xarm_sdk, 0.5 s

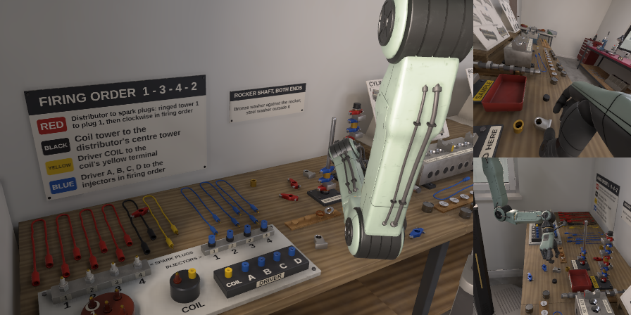R 260 -475 862, 21 -27 -94, -79 -61 0, 21, tips 22 28 129, 23 85 131, 8 52 89, -13 48 79. Base. Camera -68 649 1501, 55 -72 -41, -79 -61 2
arm.set_servo_cartesian([259.6, -474.5, 862.4, -179.9, -19.9, -52.4])
arm.set_gripper_position(156)
arm.move_thumb(22.2, 28.0, 128.6)
arm.move_index(22.6, 84.6, 130.6)
arm.move_middle(8.3, 52.0, 89.3)
arm.move_ring(-13.3, 48.2, 79.3)
base.move(0.0, 0.0, 0.0)

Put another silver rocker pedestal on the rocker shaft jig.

arm.set_servo_cartesian([239.0, -475.9, 849.8, -180.0, -19.8, -47.9])
arm.set_gripper_position(155)
arm.move_thumb(22.3, 28.2, 128.6)
arm.move_index(22.8, 84.0, 130.6)
arm.move_middle(8.3, 52.0, 89.5)
arm.move_ring(-13.3, 48.3, 78.7)
